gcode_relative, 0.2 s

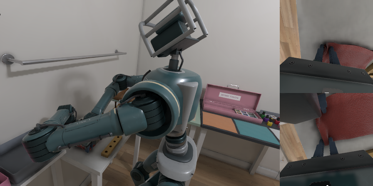R 372 121 16, 21 -10 -97, -1 -99 10, 18. L 465 122 17, -9 -12 -99, 0 -99 12, 19. Base. Camera -44 586 586, 31 -88 -36, -93 -37 10

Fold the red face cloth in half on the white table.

T1 G91 G1 X-0.5 Y-2.1 Z0.0 A0.3 B-0.1 C0.1 S13.1
T2 G91 G1 X0.0 Y-2.4 Z0.0 A-0.2 B0.0 C0.0 S14.1
